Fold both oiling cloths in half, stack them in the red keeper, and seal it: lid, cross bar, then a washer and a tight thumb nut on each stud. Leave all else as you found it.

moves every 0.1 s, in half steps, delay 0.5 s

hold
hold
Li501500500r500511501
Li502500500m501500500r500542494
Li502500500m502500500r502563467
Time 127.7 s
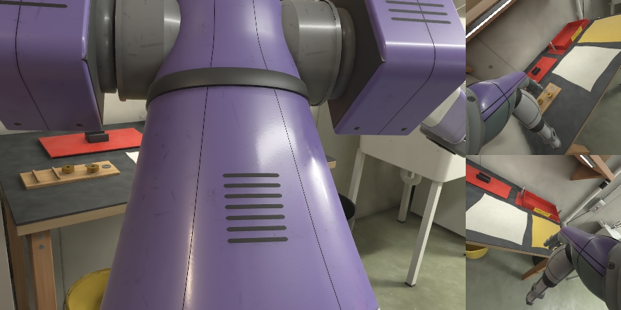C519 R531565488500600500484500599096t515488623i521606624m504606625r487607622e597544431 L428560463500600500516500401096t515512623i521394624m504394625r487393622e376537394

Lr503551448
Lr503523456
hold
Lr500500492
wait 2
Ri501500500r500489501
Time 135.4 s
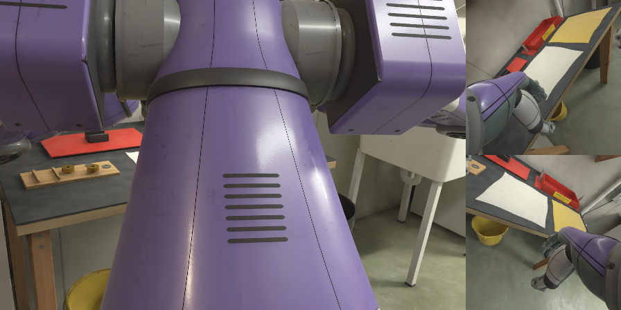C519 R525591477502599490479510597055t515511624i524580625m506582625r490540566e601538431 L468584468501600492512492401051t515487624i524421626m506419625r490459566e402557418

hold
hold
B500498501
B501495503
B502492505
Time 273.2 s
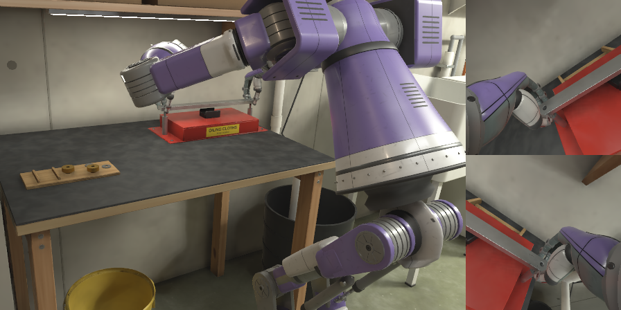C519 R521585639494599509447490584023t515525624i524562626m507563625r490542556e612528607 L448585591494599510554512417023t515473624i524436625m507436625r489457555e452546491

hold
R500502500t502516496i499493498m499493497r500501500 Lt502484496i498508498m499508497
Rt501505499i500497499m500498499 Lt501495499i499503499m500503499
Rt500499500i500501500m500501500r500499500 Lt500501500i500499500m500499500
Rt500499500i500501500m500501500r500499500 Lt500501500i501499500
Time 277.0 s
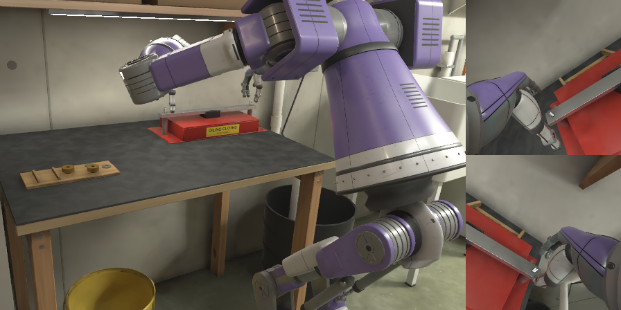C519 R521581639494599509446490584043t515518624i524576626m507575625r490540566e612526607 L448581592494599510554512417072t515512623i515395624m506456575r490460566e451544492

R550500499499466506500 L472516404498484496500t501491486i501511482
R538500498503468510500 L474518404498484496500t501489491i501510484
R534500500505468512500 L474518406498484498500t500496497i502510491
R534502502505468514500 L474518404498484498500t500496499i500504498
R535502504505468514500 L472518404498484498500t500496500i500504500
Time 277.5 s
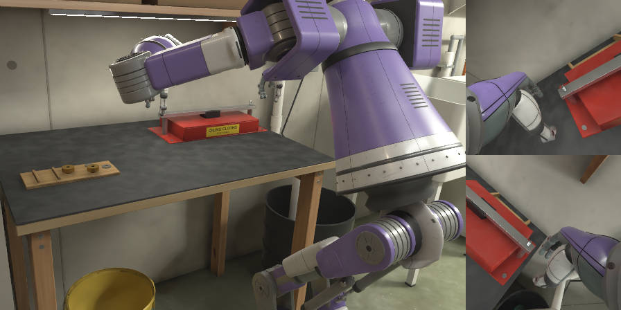C519 R540580636499600501429498570043t515518624i524576626m507575625r490540566e631522603 L442582573496600505563506422045t515493621i515410625m506456575r490460566e448541477

R532502503505468514500 L472518406498486498500t500499500i500501500m500500499
R535502504505466514500 L472518402496484498500t500497499i501505498m500500498r500500498
R535502504505466514500 L474518402496484496500t500499500i500502500m500501500r500499500
R531500505505470512500 L474520406498486496500t500499499i500503499m500501500r500500499
R518500502503482508500 L463532419500488498500t500500501i500500501m500500501r500500501
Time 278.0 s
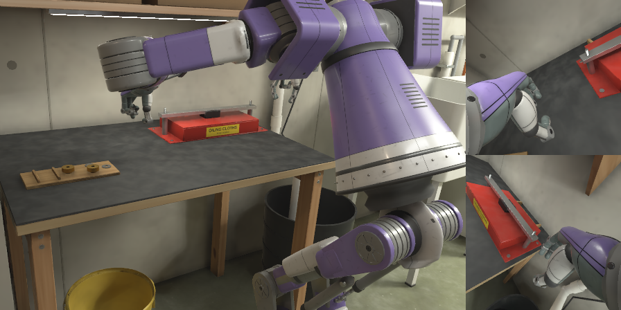C519 R551580636489599503411489544043t515518624i524576626m507575625r490540566e645521596 L435587546498600503574503433025t517481607i517426608m506456575r490460566e449529453

L459542438500492500500
R498502500500498500500 L472530465i500499501
L489510487
R500500500
hold
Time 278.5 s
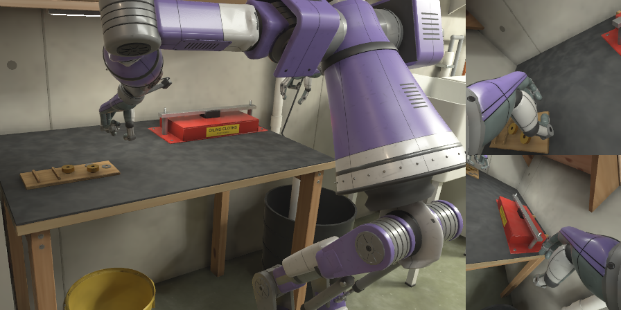C519 R560580638476597503404476515043t515518624i524576626m507575625r490540566e651522591 L427592520500600500583500444019t516477606i517429607m506457574r490460565e455510438

hold
hold
L500524502
L500546500
L500544498
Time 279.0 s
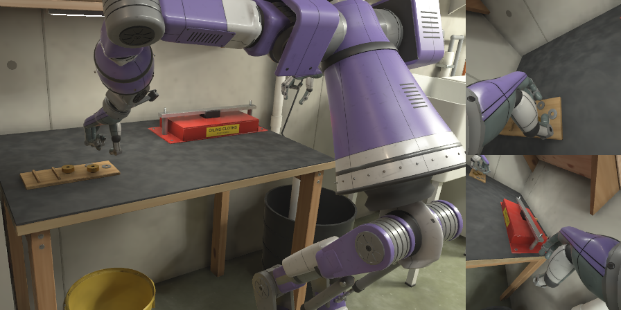C519 R560580638475597502404475512043t515518624i524576626m507575625r490540566e651523591 L421597511500600500585500447019t516477607i517429608m506456574r490460566e456507437

L500530500
L500522500
L500520500
L500514500
hold
Lt501500500
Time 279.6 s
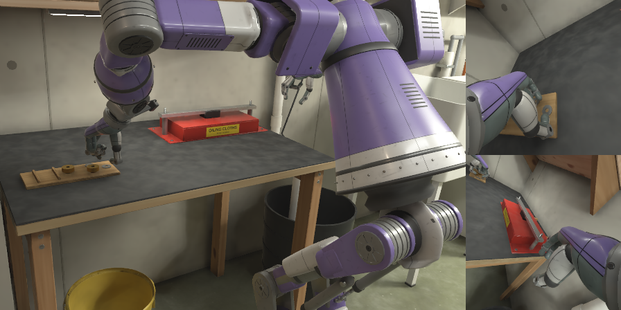C519 R560580638475597502404475512043t515518624i524576626m507575625r490540566e651523591 L422604511500600500585500447019t516477607i517429608m506456574r490460566e455511438

hold
Lt501497500i500502501
Lt501495500i500504501
hold
Li500505500
Lt500498500i500505500
hold
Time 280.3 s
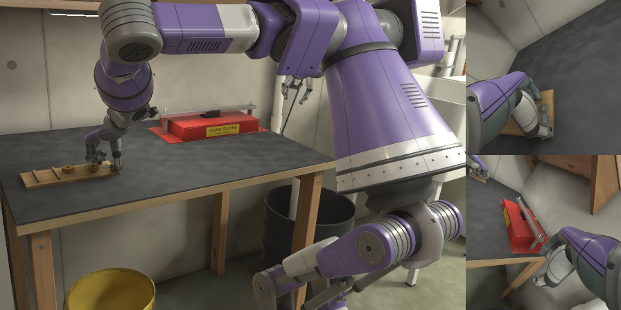C519 R560580638475597502404475512043t515518624i524576626m507575625r490540566e651523591 L421608511500600501585501447019t517477606i517430607m506456574r490460566e454514439

Lt500498501i500504501
Lt500497501i500504501
Li500504501
Lt500501500i500501500
Lt500498499i500502499m500500498r500500499
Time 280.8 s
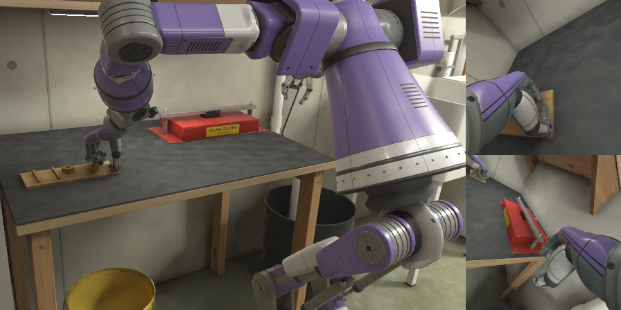C519 R560580638475597502404475512043t515518624i524576626m507575625r490540566e651523591 L421608512500600501585501447012t517472606i518435607m506456574r490460566e454514439

Lt501497498i501503498m500500497r500500497
L502506498t501496499i501504499m500500497
L502500498m500500497r500500497
L502494498m500500497r500500497
L500490500
L500486500t500497498m500500497r500500497
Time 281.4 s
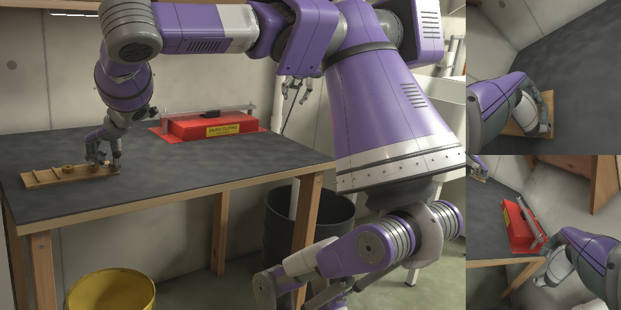C519 R560580638475597502404475512043t515518624i524576626m507575625r490540566e651523591 L421608512500600501585501447009t517471606i518438607m506456574r490460566e454514439

L500486500
L500486500m500500497r500499498
hold
hold
Lm500499499r500499499
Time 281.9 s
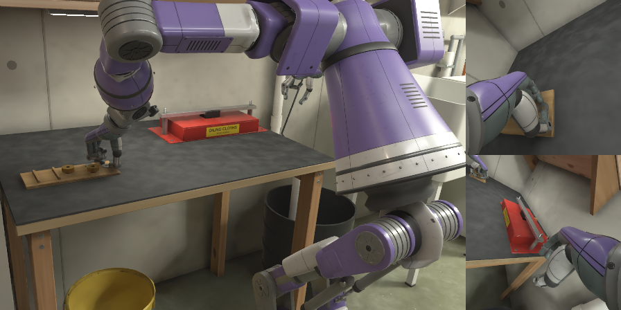C519 R560580638475597502404475512043t515518624i524576626m507575625r490540566e651523591 L422607511500600500585500447008t518470607i518437608m506456569r490460561e454513439

hold
L500494504
L512472523500500502500
L527450545502502504500
L535450567503510506500
L539458582502518504500
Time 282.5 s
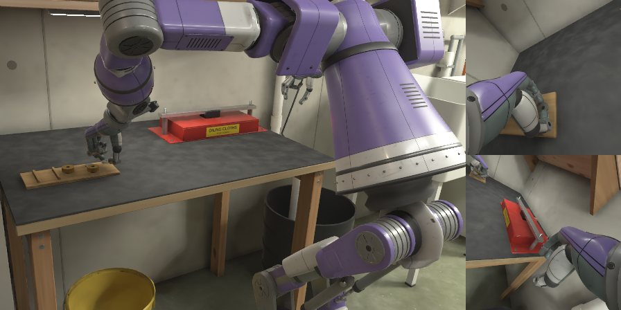C519 R560580638475597502404475512043t515518624i524576626m507575625r490540566e651523591 L422604511500600500585500447008t518470607i518437608m506456565r490458558e455511438

L538468591502524502500
L540472596502528502500
L540474596504530502500e483552550
L542476598504530502500
L542476598504530504500
